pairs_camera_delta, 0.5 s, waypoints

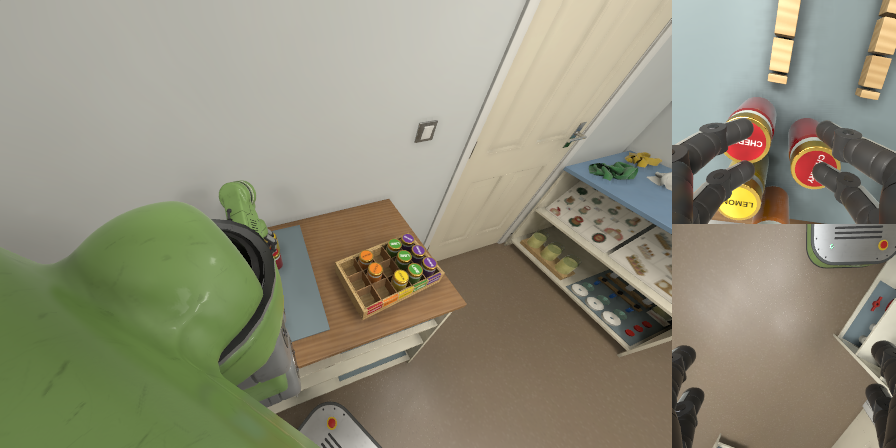R 508 464 398, 0 68 73, -74 -49 45, 126, tips 18 -74 147, 18 74 147, -18 74 147, -18 -74 147. L -263 96 845, 1 69 73, -90 32 -29, 46, tips 18 31 146, 18 -31 146, -18 -31 146, -18 31 146. Base. Head 42 47. Camera 1672, 0 -68 -73

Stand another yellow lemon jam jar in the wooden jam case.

R: position x=+0 y=+0 z=+0 | L: position x=-197 y=-12 z=+17 rotation rx=+0.3 ry=-0.7 rz=+0.7 grip=+1 index index_x=+0 index_y=+0 index_z=+0 middle middle_x=+0 middle_y=+0 middle_z=+0 ring ring_x=+0 ring_y=-1 ring_z=-1 | base forward=+0 left=+0 turn_left=+0.0 | head pan=-0.1 tilt=+0.0
